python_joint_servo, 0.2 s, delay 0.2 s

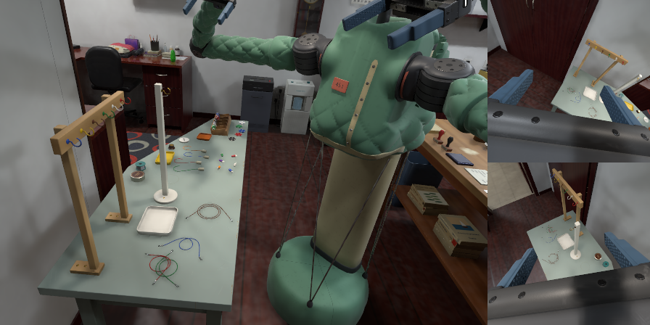R joints 62 74 -15 141 -94 89 33, 530 -335 1389, 75 24 -62, 41 -90 13, 110. L joints 70 59 -27 132 -104 83 40, 637 252 1423, 76 -43 -49, -45 -89 7, 110. Torso joints 711. Camera 1122 489 1461, -61 -62 -50, -74 67 7
right.servo_j([1.089, 1.295, -0.259, 2.463, -1.633, 1.551, 0.577])
right.gripper.move(0.110)
left.servo_j([1.227, 1.025, -0.463, 2.309, -1.819, 1.443, 0.698])
left.gripper.move(0.110)
torso.move(0.711)

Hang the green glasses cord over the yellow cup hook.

right.servo_j([1.088, 1.295, -0.260, 2.462, -1.633, 1.550, 0.576])
left.servo_j([1.232, 1.008, -0.480, 2.304, -1.831, 1.456, 0.718])
